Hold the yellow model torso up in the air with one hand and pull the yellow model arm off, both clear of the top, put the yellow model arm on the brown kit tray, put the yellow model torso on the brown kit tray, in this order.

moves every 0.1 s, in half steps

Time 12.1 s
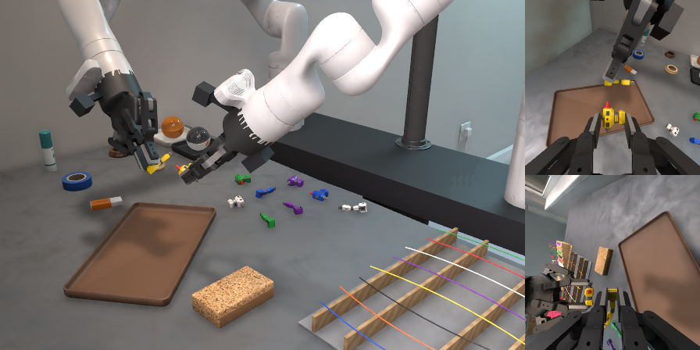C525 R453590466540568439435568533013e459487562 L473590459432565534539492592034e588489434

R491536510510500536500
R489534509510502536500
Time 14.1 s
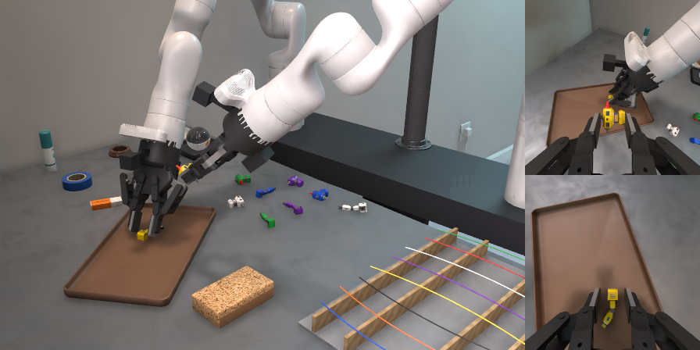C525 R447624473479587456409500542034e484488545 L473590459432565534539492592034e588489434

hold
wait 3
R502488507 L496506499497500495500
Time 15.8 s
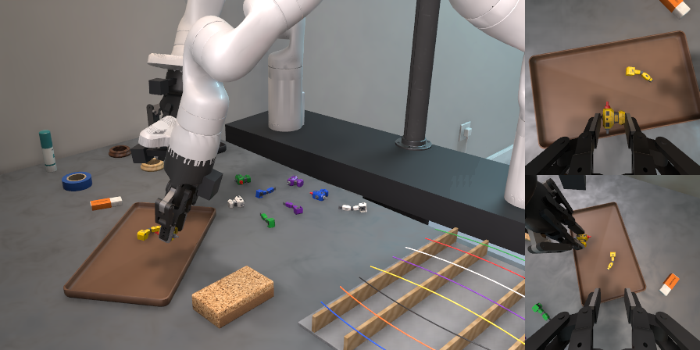C525 R457598495479587455409500542034e499465570 L462617456471595511534500594034e547501473

L496538499498500499500
L498528499
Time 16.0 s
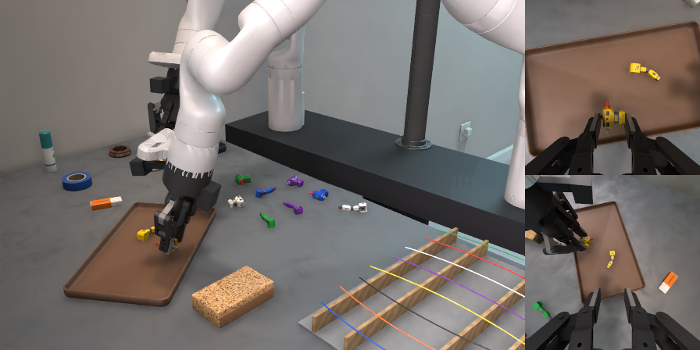C525 R457598496479587456409500542034e499464570 L461622456472595510534500594034e546504473

L501524502500500500520
R500502500 L502514501
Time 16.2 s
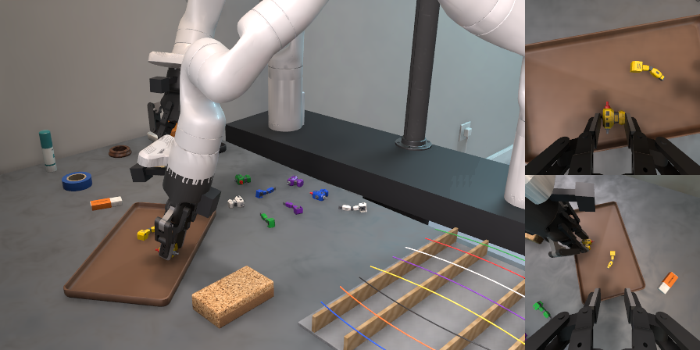C525 R457598496479587456409500542034e499464570 L461624456472595510534500594034e545505473

hold
hold
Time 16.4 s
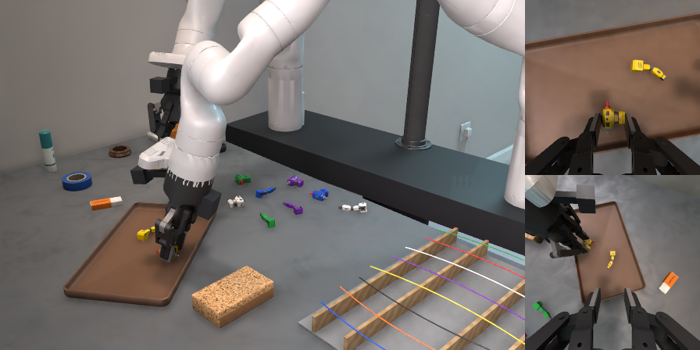C525 R457598496479587456409500542034e499464570 L461625456472595510534500594034e545505472

hold
hold
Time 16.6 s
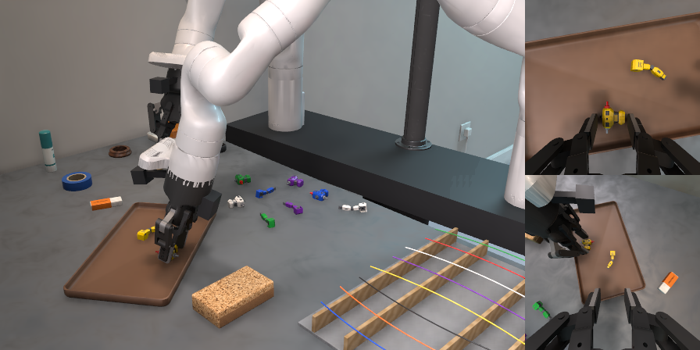C525 R457598496479587456409500542034e499465570 L461625456472595510534500594050e545505472

hold
hold
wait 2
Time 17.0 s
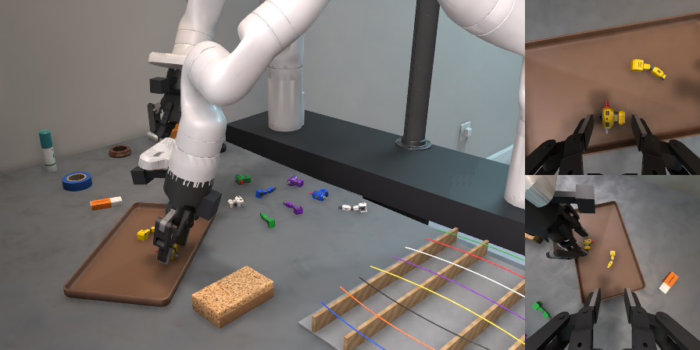C525 R457598496479587456409500542034e499465570 L461625456472595510534500594054e545505472

L504486499
L509468498
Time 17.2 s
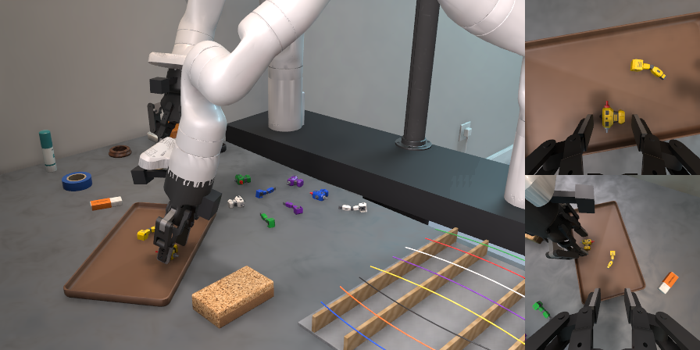C525 R457598496479587456409500542034e499465570 L462624456472595510534500594054e546505473

L514450496
L522444496
